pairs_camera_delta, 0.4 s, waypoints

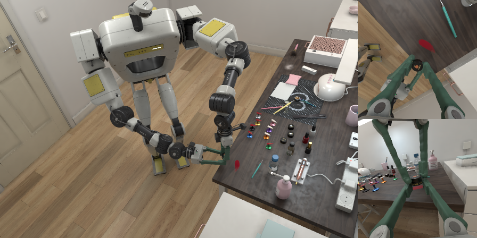R 227 199 1395, 95 13 -29, -30 70 -65, 30. L 227 173 1369, 12 72 69, 17 67 -72, 31. Camera 1927, -12 -71 -69

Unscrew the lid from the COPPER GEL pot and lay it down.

R: position x=+0 y=+0 z=+0 rotation rx=-0.4 ry=+0.0 rz=+0.1 grip=-30 | L: position x=+0 y=+0 z=+0 rotation rx=-5.2 ry=-33.6 rz=-32.3 grip=-31
